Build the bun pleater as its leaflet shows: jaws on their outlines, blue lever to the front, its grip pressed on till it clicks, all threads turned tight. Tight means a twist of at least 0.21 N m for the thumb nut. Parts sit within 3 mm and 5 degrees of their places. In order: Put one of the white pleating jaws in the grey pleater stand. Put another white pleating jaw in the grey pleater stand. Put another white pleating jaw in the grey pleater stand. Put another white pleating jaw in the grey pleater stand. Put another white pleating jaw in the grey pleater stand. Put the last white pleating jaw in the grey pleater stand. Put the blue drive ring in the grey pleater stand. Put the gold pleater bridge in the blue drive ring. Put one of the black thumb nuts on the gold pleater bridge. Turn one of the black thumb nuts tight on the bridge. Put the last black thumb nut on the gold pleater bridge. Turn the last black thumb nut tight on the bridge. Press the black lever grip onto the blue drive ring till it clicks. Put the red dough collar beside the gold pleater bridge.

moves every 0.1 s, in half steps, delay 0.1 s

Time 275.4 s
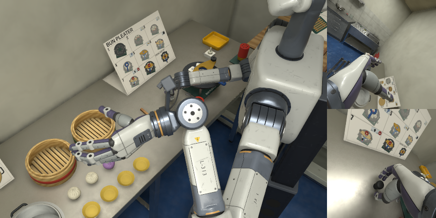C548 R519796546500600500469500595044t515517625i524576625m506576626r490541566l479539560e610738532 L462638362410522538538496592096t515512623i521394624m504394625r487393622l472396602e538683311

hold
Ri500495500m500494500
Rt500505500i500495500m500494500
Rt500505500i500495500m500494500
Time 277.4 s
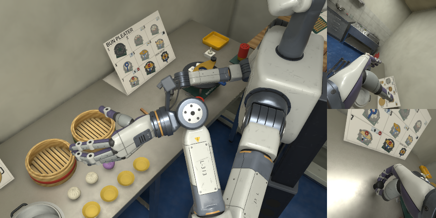C548 R519796546500600500469500595019t516529624i524563625m507563626r490540559l479540553e610738532 L462638362410522538538496592096t515512623i521394624m504394625r487393622l472396602e538683311

R502436500500484500500t504536484
R506416501500476500500t504537483i497482493m498480490r500501499l500501499e523472545
R516402503500470500500i497481493r499501499e531460556
R532398506500466500500t504539481i497480492m497479489e548450563
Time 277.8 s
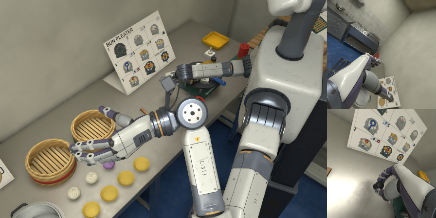C548 R519783546500600500459500591019t516529624i524563625m508563626r490541557l478541552e612734538 L462638362410522538538496592096t515512623i521394624m504394625r487393622l472396602e538683311

R555406508500464500500t504540481m498478489r500501499
R577424510500464500500r500502499
R596444511498464500500i497479491m503482491
R598464511498468498500
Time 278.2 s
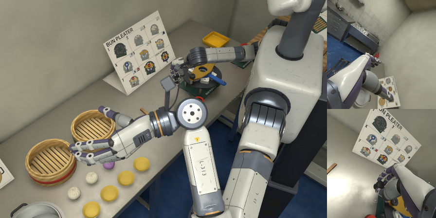C548 R529764548499600501438499578016t516530624i524563625m500560624r490542556l478541551e626722551 L462638362410522538538496592096t515512623i521394624m504394625r487393622l472396602e538683311

R592476510500470498500
R583484511500474500500e569340559
R566490508498480500500e537344553
R544494502498486500500e512380537
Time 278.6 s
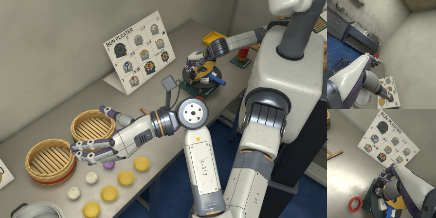C548 R549758550500600501423499563016t516530624i526563625m502560624r490543556l478541551e645695563 L463638362410521538538496592096t515512623i521394624m504394625r487393622l472396602e538683311

R532496502498490500500e509424516
R528498501500490500500t502539481i494478491e520454502
R530498501500490498500e538488482
R534496502500490498500e555506467
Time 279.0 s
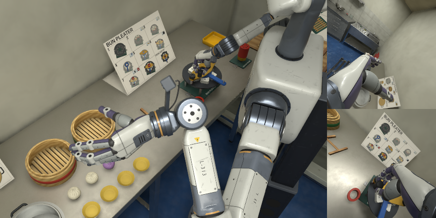C548 R556757550499600500417500556016t516530624i526563625m502560624r490543556l478541551e648677567 L462638362410522538538496592096t515512623i521394624m504394625r487393622l472396602e538683311

R536494504500490500500e562512458
R548494506500486500500e585518436
R567494510500480498500e613542392
R581492510500476498500e621558355
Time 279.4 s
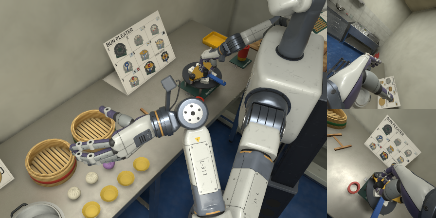C548 R564756551500600500413500549017t515530624i524563625m502561625r490543556l478541551e662679558 L462638362410522538538496592096t515512623i521394624m504394625r487393622l472396602e538683311

R590498510500472500500e602562339
R590508508500470500500e574552349
R577530510500472500500e543542382
R552552507502474500500e517534426
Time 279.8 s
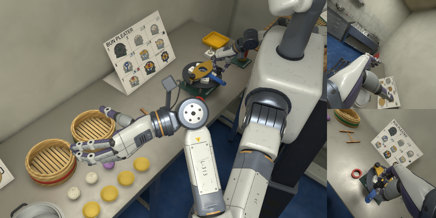C548 R582756553501600500405501532017t515530624i524563625m502561625r490543556l478541551e683690528 L463637361410521538538496592096t515512623i521394624m504394625r487393622l472396602e538683311

R528548505502482500500e502524466
R510526502t501539481i496477490m503481491e500512488
Re500502500
hold
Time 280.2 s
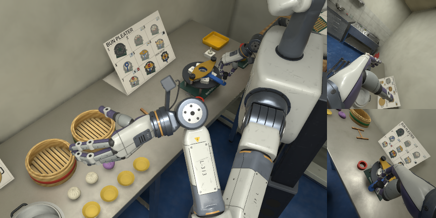C548 R589764554500600500402500520017t515530624i523563625m502561625r490543556l478541551e685695518 L462638362410522538538496592096t515512623i521394624m504394625r487393622l472396602e538683311

hold
R500500500
Rt501536484i499478492m502483492
Rt499528489i500482494m502487494l500501499
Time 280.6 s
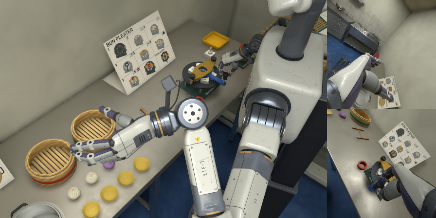C548 R589764554500600501402500520018t514530624i521564625m503561625r490543556l478541551e685695518 L462638361410522538538496592096t515512623i521394624m504394625r487393622l472396602e538683311

hold
Ri497483493
Rt503528489m501484493
Rt506529489i495483493m501483492
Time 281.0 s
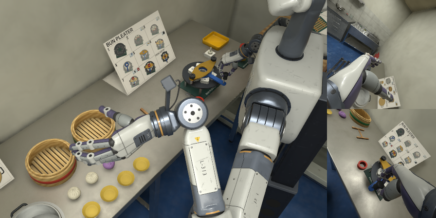C548 R589764554500600501402500520018t510530624i525562625m505564626r490544556l478542550e685695518 L462638362410522538538496592096t515512623i521394624m504394625r487393622l472396602e538683311

R498504500502498502500e499514486
R498508498504498503500t509531487e496524475
R498510498504500503500t509532487e496524475
R498508498t510533486i496483493e495522481
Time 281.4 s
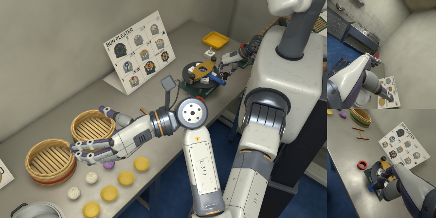C548 R589765554499600502402499520018t509530624i524561625m507564626r490544556l478542550e685698516 L462638362410522538538496592096t515512623i521394624m504394625r487393622l472396602e538683311

R500508500t510534486i496482493m499483492e493522482
R500508500t510535485i496481492m499482492e493522482
R500508500e493522482
R500508500t508536483e493522482
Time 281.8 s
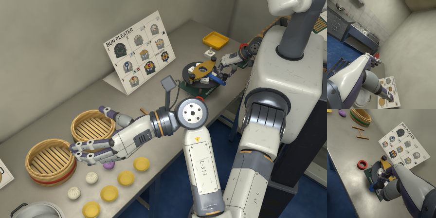C548 R589767554499600503402498520018t512529624i524562625m507563625r490544556l478542550e684702512 L462638362410522538538496592096t515512623i521394624m504394625r487393622l472396602e538683311

R500508500t507537483i497479491e491520482
R500508500e491520484
R500508500e491520484
R500508500e493518484
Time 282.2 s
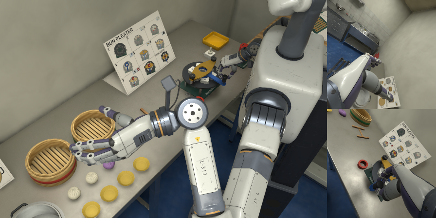C548 R589768554498600503402498520018t515529624i525563625m507562625r490544556l478542550e682706508 L462638362410522538538496592096t515512623i521394624m504394625r487393622l472396602e538683311

Ri495478490e494512491
hold
hold
Rt506538482i494478490
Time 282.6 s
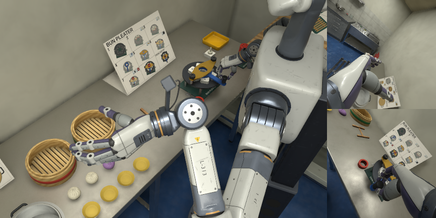C548 R589769554499600503402498520018t515529624i526562625m507562625r490544556l478542550e681709506 L462638362410522538538496592096t515512623i521394624m504394625r487393622l472396602e538683311

Ri493477490m498482492
R500504500t507539481i493477489m498482491
R500512500m499481491e492514488
R500518500t506540480i498476490m501482491e487524481
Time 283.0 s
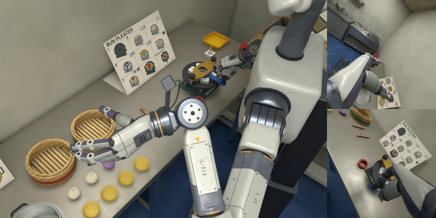C548 R589770554499600503402498520018t516529624i522564625m504561625r490544556l478542550e681709506 L462638362410522538538496592096t515512623i521394624m504394625r487393622l472396602e538683311

R500518500e485524479
R500518500t502540480i495475489m499484492e488518486
R502522500e491512492
R502524500i499476490
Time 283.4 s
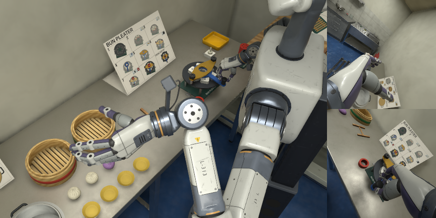C548 R588772554498600503402497520018t520529624i521564625m505559624r490544556l478542550e678713503 L463638361410521538538496592096t515512623i521394624m504394625r487393622l472396602e538683311

Rt500540480i502477491
R502510502498500498500t501541480i501479492m502484492
R502496502
R500486500
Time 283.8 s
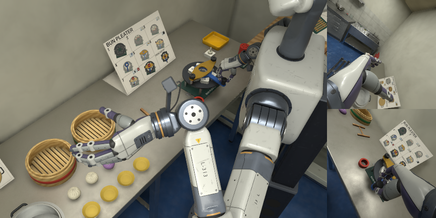C548 R589772554498600503402497520017t520529624i523564625m505559624r490544556l478542550e678713503 L463638361410521538538496592096t515512623i521394624m504394625r487393622l472396602e538683311

R501482496
R501480496t496537483i498480492m497484491
R503480496t497540481i497478492m496482490
R501484496
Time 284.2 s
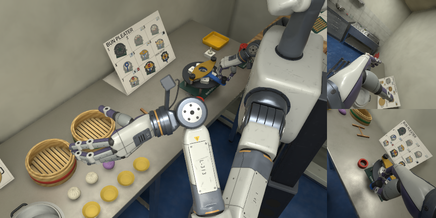C548 R588770555499600503402498520018t523529624i524565626m509560625r490544556l478542550e679713503 L462638362410522538538496592096t515512623i521394624m504394625r487393622l472396602e538683311

hold
Rt500537482i496474490m504486492
hold
hold
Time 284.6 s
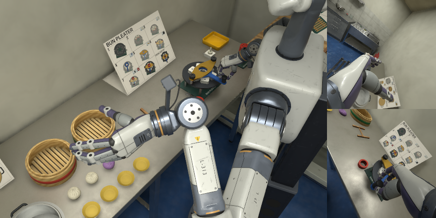C548 R589768554499600502402499519015t520532624i523567626m500556624r490544556l478542550e679712503 L463637362410522538538496592096t515512623i521394624m504394625r487393622l472396602e538683311

R500500500
R502506500
R502510500
R502514498t498530487i499477492m504489494
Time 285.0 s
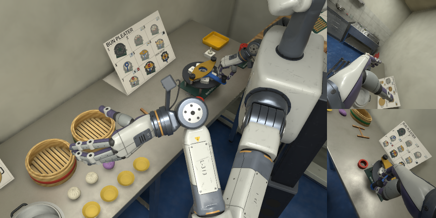C548 R589769554499600503402498519015t520532624i522567626m501557624r490544556l478542550e679712504 L462637362410522538538496592096t515512623i521394624m504394625r487393622l472396602e538683311

R502510500t497526490i500479493m504491495
Rt497520493i499484495m503492496
Rt497507498i498495499m500497499
Rt498500500i498501500m498500500
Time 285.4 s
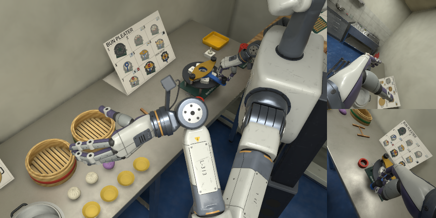C548 R589771555499600503402498520016t522531624i525566626m505557624r490544556l478542550e679712503 L462638362410522538538496592096t515512623i521394624m504394625r487393622l472396602e538683311

Rt499498500i497504500m498503500
Rt499496500i498505500m498505500
Rt496488499i499511499m499516500r500498503l500500503
Rt496490500i501509499m502516501r500496504l500499504
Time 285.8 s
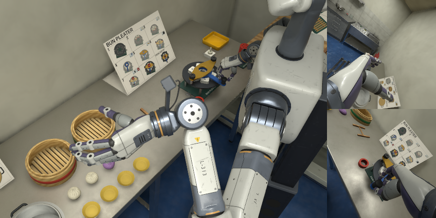C548 R589771554499600503402498519022t521528624i522571626m502560624r490544556l478542550e679712503 L462638362410522538538496592096t515512623i521394624m504394625r487393622l472396602e538683311

Rt496493500i501502499m503511501r500498504l501497506
Ri501497500m503503501r500499503l502496504
Rt498500500i501496500m502500500r500500502l501498504
R498496500m502499500r500501504
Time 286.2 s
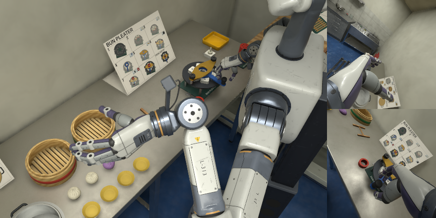C548 R589771554499600503402498519042t516518624i523576625m504575625r490541560l478540556e679712503 L462638362410522538538496592096t515512623i521394624m504394625r487393622l472396602e538683311

R494474497502498500500t499501500r500501504l500500503
R487456492506496499500t499494500i500506500m501506500e495508491
R459468477515492497500t500486500i500515500m500515500r500500502e478532486
R430496461523488494500t500486500r500499501e458554484
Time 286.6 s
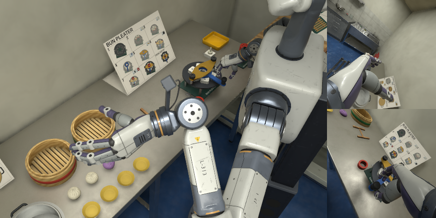C548 R588766554499600504402498518042t515518624i524575625m506575625r490541565l479539559e679712503 L463638362410522538538496592096t515512623i521394624m504394625r487393622l472396602e538683311

R417520453527486495500r500499501e448560483
R415532452529486495500
R421542455529486497500
R426550460529486497500
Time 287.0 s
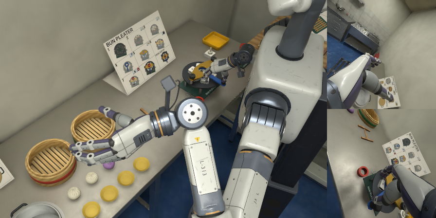C548 R573768546501597522400499509069t515505624i524589626m506589625r490540566l479539560e669724498 L462638362410522538538496592096t515512623i521394624m504394625r487393622l472396602e538683311

R437566464529486499500e461532477
R451576469529486499500e479516494
R469578478524486500500e491506503
R484570487520488502500e493506493
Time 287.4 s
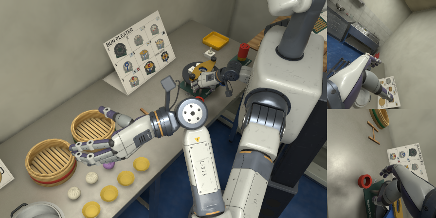C548 R559781539500591542400500499070t515504624i524589625m506589625r490540566l479539560e661732494 L462638361410522538538496592096t515512623i521394624m504394625r487393622l472396602e538683311

R497544495e495502491
R500516498504498501500
hold
hold
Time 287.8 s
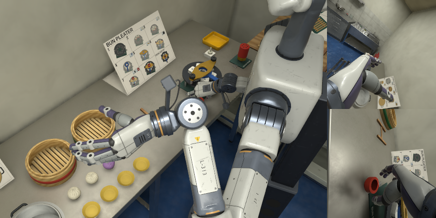C548 R557790537497587550400500494070t515504624i524589625m506589625r490540566l479539560e659732492 L462637362410522538538496592096t515512623i521394624m504394625r487393622l472396602e538683311

hold
hold
hold
R500520502e500500512
R500536502e498502522
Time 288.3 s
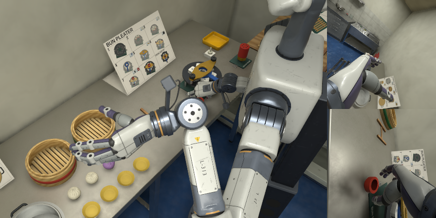C548 R557790538497587550400500494070t515504624i524589625m506589625r490540566l479539560e659732492 L462638362410522538538496592096t515512623i521394624m504394625r487393622l472396602e538683311

R500538502e497504518
R500528502e495504505
R500514502
hold
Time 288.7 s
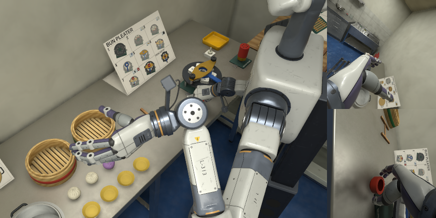C548 R557797538497587550400500494070t515504624i524589625m506589625r490540566l479539560e659733495 L462638362410522538538496592096t515512623i521394624m504394625r487393622l472396602e538683311

hold
R500500500t500506500i500495500m500495500
hold
Rt500506500m500495500
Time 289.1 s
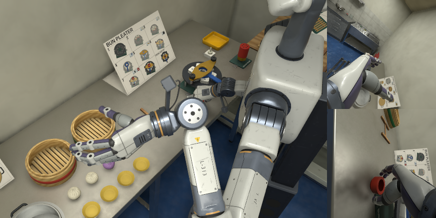C548 R557797538497587550400500494065t515507624i524587625m506587625r490540566l479539560e658733495 L462638362410522538538496592096t515512623i521394624m504394625r487393622l472396602e538683311

Rt500505500i500495500m500495500
Rt500505500i500495500m500495500
Ri500495500m500495500
Rt500504500i500495500m500495500
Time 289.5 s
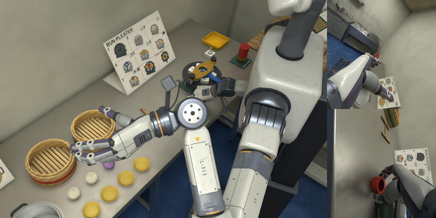C548 R557797538497587550400500494053t515513624i524581626m506580625r490540566l479539560e658733495 L462638362410522538538496592096t515512623i521394624m504394625r487393622l472396602e538683311

Rt499500500i500499500m500499500
Rt500508499i500497499m500497499r500500499l500501499
Rt501516498i499494499m500494498r500500497l501500497
Rt502522497i499491499m500491498
Rt501520497r500500497l501501497
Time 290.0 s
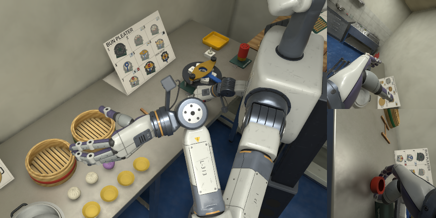C548 R557797538497587550400500494050t515514624i524580625m506579625r490540565l479539559e658733495 L462638362410522538538496592096t515512623i521394624m504394625r487393622l472396602e538683311

Rt501521497i499489499m500489498r500500497l501501497
Rt501520497i499488499
Rr500500497l500500498
Rr500501497l500500498
R500492500
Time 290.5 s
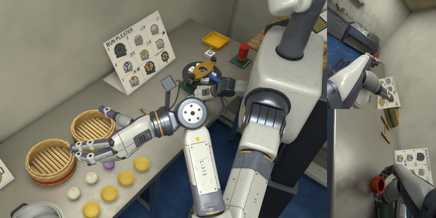C548 R557797538497587550400500494049t515515624i524579625m506578625r490540560l479540554e658733495 L462638362410522538538496592096t515512623i521394624m504394625r487393622l472396602e538683311

R500478500t501521496r500501497l500501498
R498458500500508500500e503498494
R498436500500520500500e500500490
R499414504500530500500r499501499l500501499e493504493
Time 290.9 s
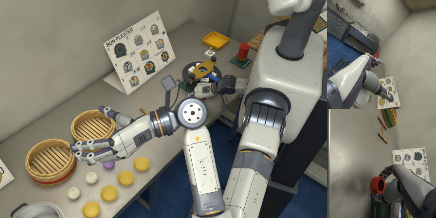C548 R557791538499587550400500497049t515515624i524579626m506578625r490541557l479541552e659733495 L463638362410522538538496592096t515512623i521394624m504394625r487393622l472396602e538683311

R500398512500536500500e487508504
R503398531500540500500e473516514
R505408554500540498500e459524515
R508426579500542498500e446530517
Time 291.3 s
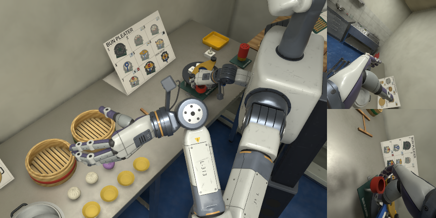C548 R558772542511587548403500523049t515515624i524579626m506578625r490542556l478542551e657734495 L462638361410521538538496592096t515512623i521394624m504394625r487393622l472396602e538683311

R511450595500542500500e441530524
R514472606500540500500
R515488610500540498500
R515506600502538498500
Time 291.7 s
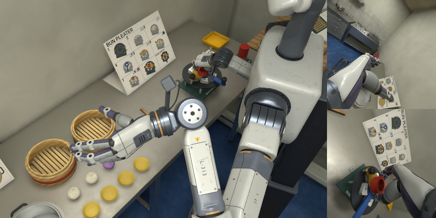C548 R561762562524587543413500550049t515515624i524579626m506578625r490542556l478542551e646740500 L462638362410522538538496592096t515512623i521394624m504394625r487393622l472396602e538683311

R512526581502532500500
R507532550502520500500
R502518523502510500500
hold
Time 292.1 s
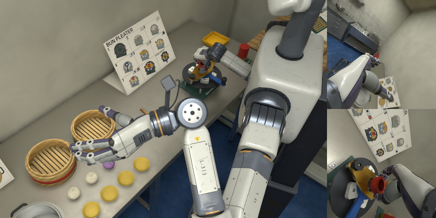C548 R563767576533587538425500566049t515515624i524579626m506578625r490542556l478542551e637743504 L462638362410522538538496592096t515512623i521394624m504394625r487393622l472396602e538683311

R500500498
hold
hold
hold
hold
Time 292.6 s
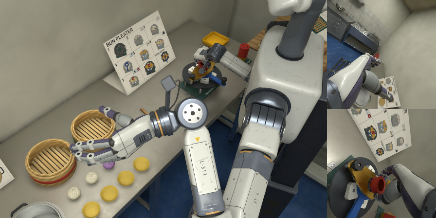C548 R563767576533587538425499566049t515515624i524579626m506578625r490542556l478542551e636743504 L462638362410522538538496592096t515512623i521394624m504394625r487393622l472396602e538683311

hold
R502502502498500502500
R501504504495500503500
R501506504
R500508502498500502500
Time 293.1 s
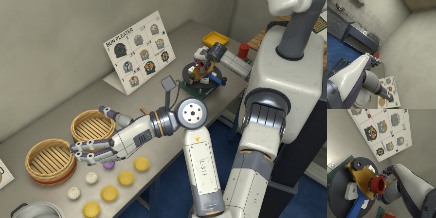C548 R563768576532588536425500566049t515515624i524579626m506578625r490542556l478542551e636743504 L462638362410522538538496592096t515512623i521394624m504394625r487393622l472396602e538683311

R500508500
R500508500
R500508500
R500508500
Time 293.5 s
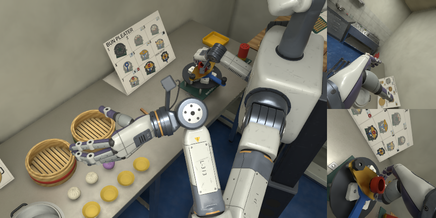C548 R563769577531588536425500566049t515515624i524579626m506578625r490542556l478542551e637743504 L462638362410522538538496592096t515512623i521394624m504394625r487393622l472396602e538683311

R500510500
R500512500
R500508500
hold
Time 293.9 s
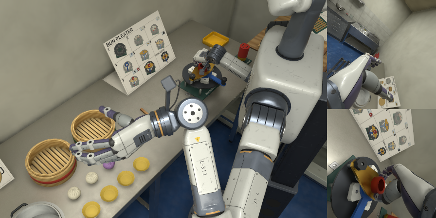C548 R563771577531588536425500566049t515515624i524579626m506578625r490542556l478542551e637743503 L462638362410522538538496592096t515512623i521394624m504394625r487393622l472396602e538683311

hold
R500502500t501511499i500495499m500495499
Rt501500500i500499500m500499500
Rt500498500i500502500m500502500
Rt500496500i500504500m500504500
Rt500494500i500507500m500507500r500499502l500499501
Ri500505500r501497503l500499504
Rt500497500m500503500r500499506l500499503
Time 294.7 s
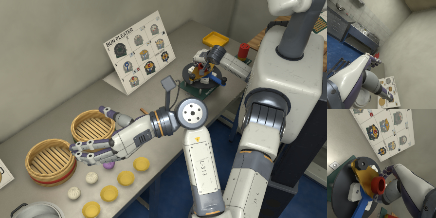C548 R563772577531588536425500566057t515510624i524583625m506582625r490542557l478541551e637743503 L462638362410522538538496592096t515512623i521394624m504394625r487393622l472396602e538683311

Rt500500499l501499505
R500484500t500501500r500500504l501499504
R500458500r500500502l500500503
R500432500r500500502l500500502
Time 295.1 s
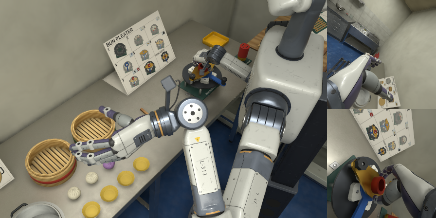C548 R563771576531588536425500566063t515508624i524586626m506585625r490540563l478540557e637743503 L462638362410522538538496592096t515512623i521394624m504394625r487393622l472396602e538683311

R500416500r500500502
R500406502r500500502
R500406500r500500502l501500501
R500414500
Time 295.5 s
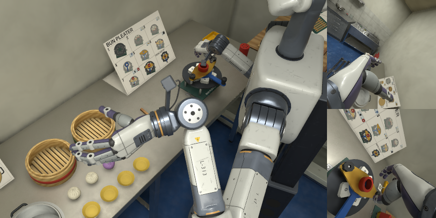C548 R563755576531588536425500566062t515508624i524586626m506585625r490540565l478540559e634743509 L463638362410522538538496592096t515512623i521394624m504394625r487393622l472396602e538683311

R500428500l500499501
R500452500
R500476500
hold
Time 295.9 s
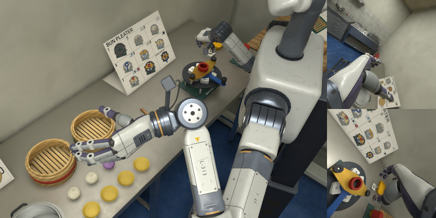C548 R563740576531588536425500566062t515508624i524586626m506585625r490540566l478539560e629742516 L462638362410522538538496592096t515512623i521394624m504394625r487393622l472396602e538683311

Rl501500500
hold
hold
R509520483
R518538467500500498500
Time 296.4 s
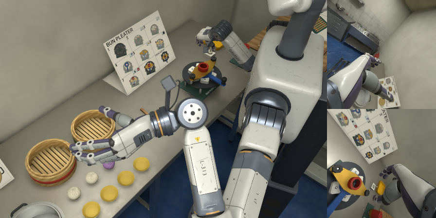C548 R563739576531588536425500566062t515508624i524586626m506585625r490540566l479539560e628742517 L462638362410522538538496592096t515512623i521394624m504394625r487393622l472396602e538683311

R527554450
R531560442502500498500e564494428
R533566441e580480441
R531568442e583470456
